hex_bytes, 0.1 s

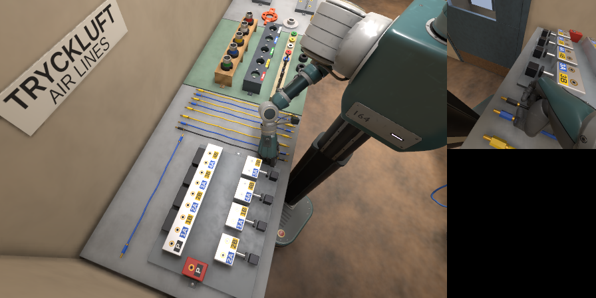R 240 825 403, 41 91 -5, -32 9 -94, 6, tips 18 31 106, 18 61 106, 6 43 74, -10 40 66, -22 39 60. Base. Camera 821, 1 88 48, 100 -2 0

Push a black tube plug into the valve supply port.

800800800800800800FFF800800800800800800800800800800800800800800800800800800
